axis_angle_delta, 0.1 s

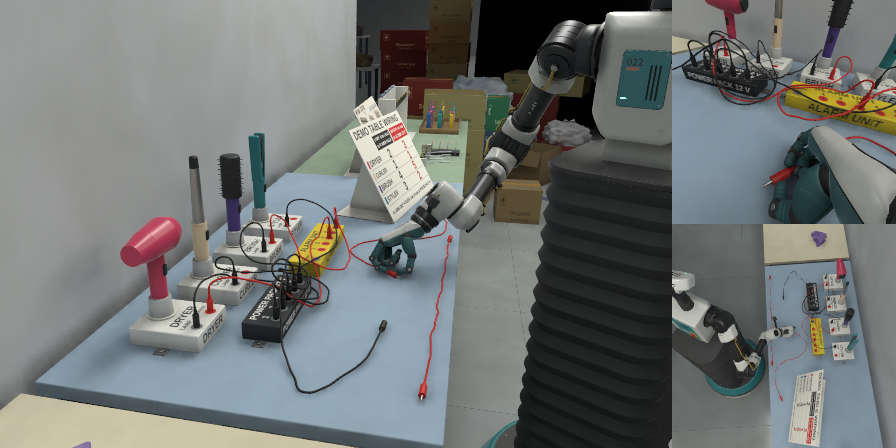R 320 -406 802, 42 24 -87, 50 -87 0, 11, tips 17 28 107, 18 65 108, 7 43 73, -10 41 64, -22 39 56. Base. Camera 1309 335 1379, -69 -64 -34, -68 73 0

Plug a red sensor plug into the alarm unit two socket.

position: 0.0 0.0 0.8; gripper: 1.0; thumb: 0.0 0.1 0.0; index: 0.0 0.0 0.0; middle: 0.0 0.0 0.1; ring: 0.0 0.0 0.1; little: 0.1 0.0 0.2
base: 0.0 0.0 0.0
